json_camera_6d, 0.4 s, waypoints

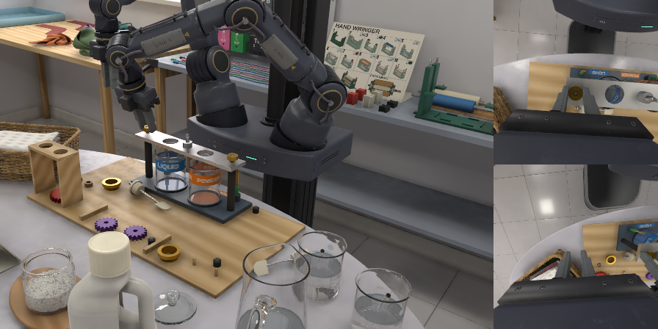R -399 -237 1506, -4 91 41, 81 27 -52, 19. L -267 -104 1385, 16 76 64, 80 27 -53, 27. Base. Camera 1385, 5 -91 -41
{"right": {"position": [-0.399, -0.237, 1.506], "rotation": [0.590, -0.307, 0.747, 0.806, 0.274, -0.524], "gripper": 0.019}, "left": {"position": [-0.267, -0.104, 1.385], "rotation": [0.575, -0.596, 0.561, 0.802, 0.274, -0.530], "gripper": 0.027}, "base": [0.000, 0.000, 0.000]}

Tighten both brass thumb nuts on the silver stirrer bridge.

{"right": {"position": [-0.398, -0.236, 1.505], "rotation": [0.572, -0.314, 0.758, 0.819, 0.267, -0.508], "gripper": 0.019}, "left": {"position": [-0.266, -0.105, 1.384], "rotation": [0.573, -0.595, 0.564, 0.804, 0.275, -0.526], "gripper": 0.037}, "base": [0.000, 0.000, 0.000]}
